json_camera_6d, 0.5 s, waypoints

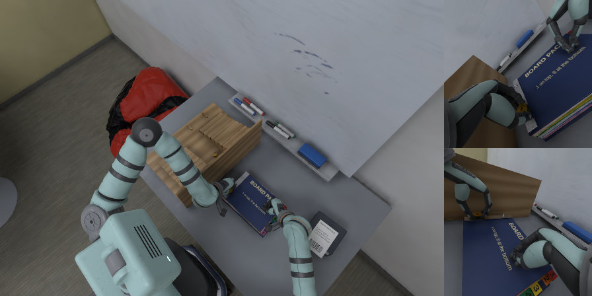R 170 240 1054, -42 35 83, 11 -89 44, 0, tips 11 45 101, 18 41 104, 4 33 99. L 29 171 1089, 10 41 91, -61 74 -27, 16, tips 17 -25 104, 20 -54 105, 5 -53 105. Base. Camera 1872, -8 -45 -89
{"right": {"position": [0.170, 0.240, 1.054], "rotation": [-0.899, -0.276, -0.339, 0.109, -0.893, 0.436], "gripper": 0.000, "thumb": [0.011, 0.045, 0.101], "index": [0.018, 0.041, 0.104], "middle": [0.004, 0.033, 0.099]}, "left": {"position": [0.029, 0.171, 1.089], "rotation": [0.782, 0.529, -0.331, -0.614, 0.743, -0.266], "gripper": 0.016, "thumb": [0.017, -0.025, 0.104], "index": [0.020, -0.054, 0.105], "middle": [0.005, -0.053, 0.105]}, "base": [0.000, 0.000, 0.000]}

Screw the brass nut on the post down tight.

{"right": {"position": [0.170, 0.244, 1.061], "rotation": [-0.897, -0.279, -0.342, 0.110, -0.891, 0.440], "gripper": 0.000, "thumb": [0.017, 0.064, 0.089], "index": [0.016, 0.024, 0.094], "middle": [0.004, 0.033, 0.100]}, "left": {"position": [0.030, 0.172, 1.089], "rotation": [0.779, 0.532, -0.332, -0.618, 0.740, -0.265], "gripper": 0.025, "thumb": [0.018, -0.020, 0.105], "index": [0.020, -0.059, 0.106], "middle": [0.005, -0.058, 0.105]}, "base": [0.000, 0.000, 0.000]}
